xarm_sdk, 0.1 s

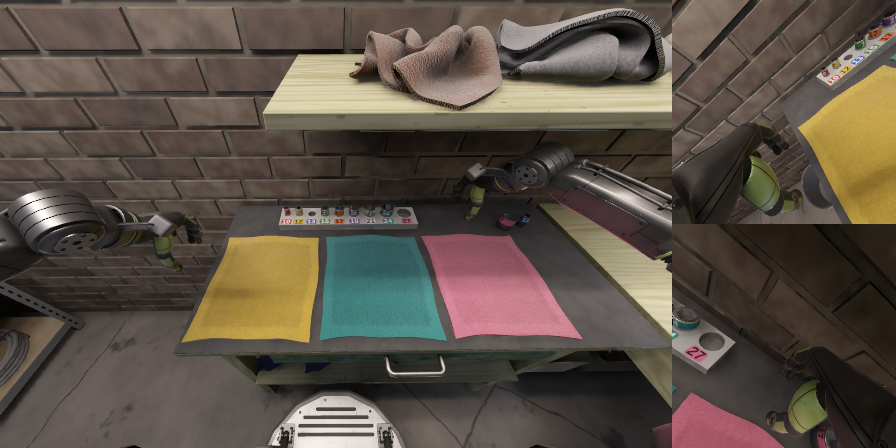R 571 -349 876, 3 2 -100, 100 3 3, 54, tips 15 12 125, 24 81 125, 6 81 125, -10 40 66, -22 39 59. L 407 329 888, 0 1 -100, -100 1 0, 60, tips 15 -9 124, 24 -84 125, 6 -84 125, -10 -40 66, -22 -39 60. Base. Head 0 45. Camera 102 0 1279, 71 0 -71, 0 -100 0
right.set_servo_cartesian([571.3, -348.5, 876.2, 178.4, -0.9, 91.7])
right.set_gripper_position(481)
right.move_thumb(14.8, 11.9, 124.6)
right.move_index(23.8, 81.3, 125.5)
right.move_middle(6.5, 81.3, 125.4)
right.move_ring(-9.7, 40.2, 65.8)
right.move_little(-21.5, 39.4, 59.2)
left.set_servo_cartesian([407.1, 328.5, 887.7, 180.0, 0.4, -90.3])
left.set_gripper_position(530)
left.move_thumb(14.5, -9.2, 123.8)
left.move_index(23.9, -84.0, 125.3)
left.move_middle(6.4, -84.2, 125.2)
left.move_ring(-10.2, -40.3, 65.9)
left.move_little(-21.7, -38.6, 59.8)
base.move(0.0, 0.0, 0.0)
head.move(-0.1, 45.0)

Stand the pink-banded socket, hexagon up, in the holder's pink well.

right.set_servo_cartesian([570.0, -379.6, 876.0, 178.7, -0.9, 90.9])
right.set_gripper_position(480)
right.move_thumb(14.9, 12.0, 124.7)
right.move_index(23.7, 81.4, 125.4)
right.move_middle(6.4, 81.3, 125.3)
right.move_ring(-9.8, 40.2, 65.9)
right.move_little(-21.3, 39.4, 59.3)
left.set_gripper_position(531)
left.move_thumb(14.6, -9.2, 123.8)
left.move_index(23.9, -84.2, 125.3)
left.move_middle(6.4, -84.3, 125.2)
left.move_ring(-10.3, -40.2, 65.8)
left.move_little(-21.5, -38.6, 59.9)
head.move(-0.2, 45.0)
